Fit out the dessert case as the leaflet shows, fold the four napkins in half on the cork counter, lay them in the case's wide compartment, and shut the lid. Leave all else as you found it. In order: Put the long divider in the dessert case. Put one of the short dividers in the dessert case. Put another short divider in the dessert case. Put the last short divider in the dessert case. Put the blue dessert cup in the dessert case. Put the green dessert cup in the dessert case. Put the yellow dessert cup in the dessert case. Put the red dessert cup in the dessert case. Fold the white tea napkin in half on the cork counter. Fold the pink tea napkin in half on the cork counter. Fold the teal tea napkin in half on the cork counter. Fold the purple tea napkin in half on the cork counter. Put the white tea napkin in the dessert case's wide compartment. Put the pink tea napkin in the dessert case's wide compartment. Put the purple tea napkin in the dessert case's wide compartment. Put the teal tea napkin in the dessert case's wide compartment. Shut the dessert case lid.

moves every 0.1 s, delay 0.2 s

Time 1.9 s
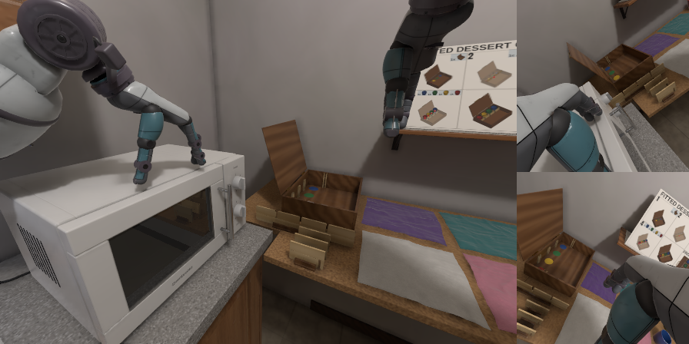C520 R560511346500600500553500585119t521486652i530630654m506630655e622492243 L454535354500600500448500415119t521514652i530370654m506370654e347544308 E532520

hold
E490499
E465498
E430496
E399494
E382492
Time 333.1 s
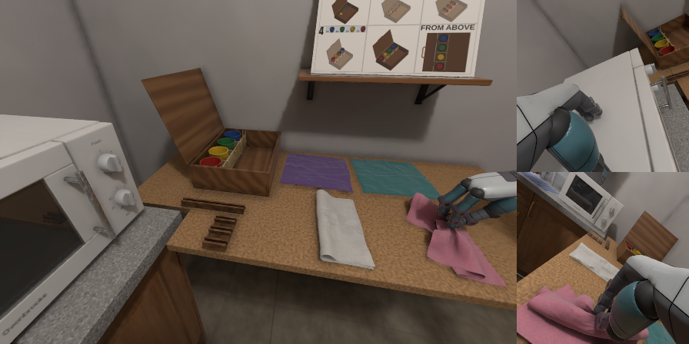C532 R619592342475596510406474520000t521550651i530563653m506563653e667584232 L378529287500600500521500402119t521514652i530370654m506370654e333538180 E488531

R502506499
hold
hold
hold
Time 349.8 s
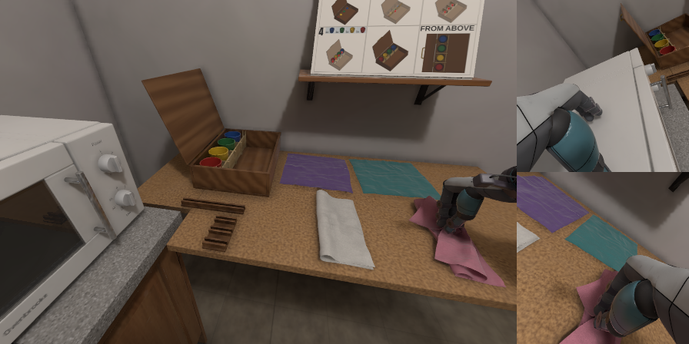C532 R619596344500600494520505598000t521547654i530565655m506562655e675542222 L378529287500600500521500402119t521514652i530370654m506370654e333538180 E488531

R498486499502500500500e500502498
R498486500
R499487500502500500500
R499487500502500500500
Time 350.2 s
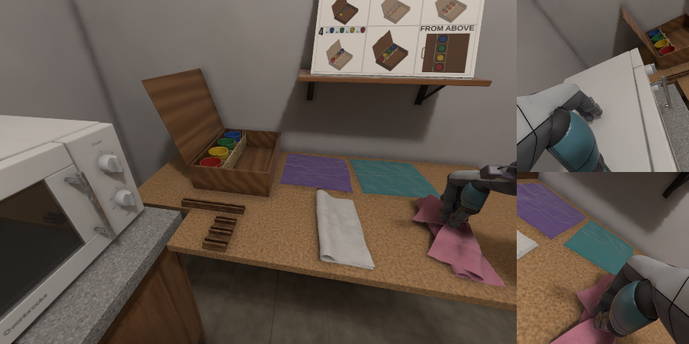C532 R618591344500600497521503598000t521547654i530565655m506562655e675542222 L378529287500600500521500402119t521514652i530370654m506370654e333539180 E488531

R499487499502500500500
R498488499
R498490500501500500500
R499495500
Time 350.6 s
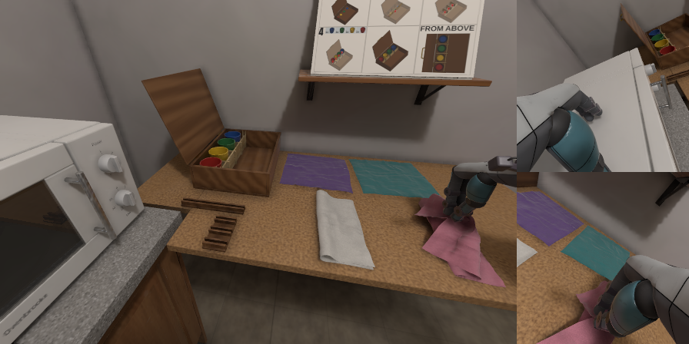C532 R618585344500600499521501598000t521547654i530565655m506562655e675542221 L378529287500600500521500402119t521514652i530370654m506370654e333539180 E488531

hold
hold
hold
hold
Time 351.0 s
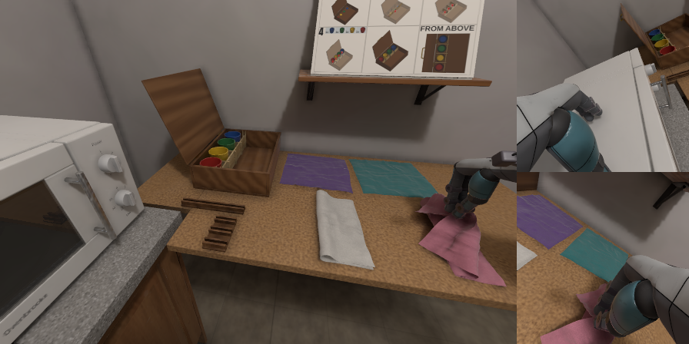C532 R618584344500600500521500598000t521547654i530565655m506562655e675542221 L378529287500600500521500402119t521514652i530370654m506370654e333539180 E488531

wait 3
R496497501500500498500
R493493501500500496500
R488490502499500495500
R486489502498500494500
R485488503498500493500
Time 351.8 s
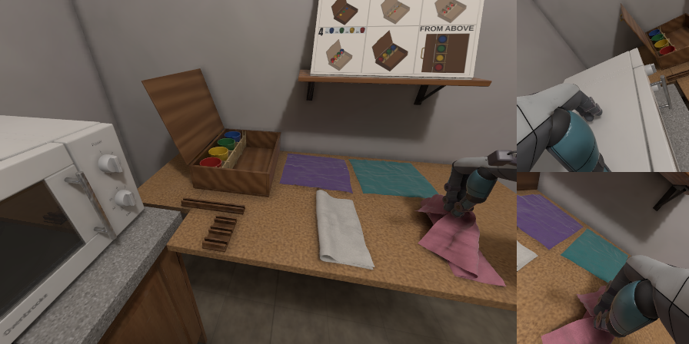C532 R616582344503600500520500598000t521547654i530565655m506562655e675542223 L378529287500600500521500402119t521514652i530370654m506370654e333539180 E488531

R486488503499500493500
R486489502499500493500
R485490502498500493500
R483495503498500493500
